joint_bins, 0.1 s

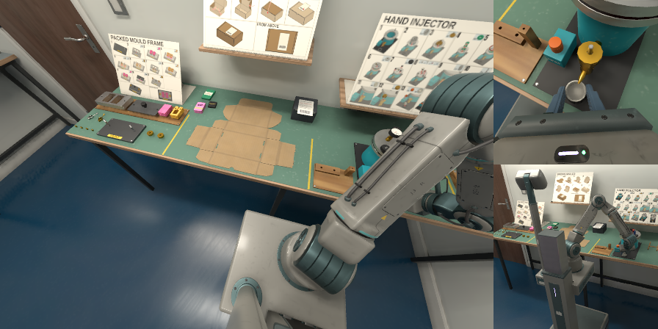R joints 22 41 -50 121 75 70 -150, 371 -311 29, 50 29 -81, 50 -87 0, 39. Torso joints 463. Base. Camera -10 168 634, 51 14 -85, 26 -97 0

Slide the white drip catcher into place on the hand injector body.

126 130 126 128 130 130 127 74 128 128 128 128
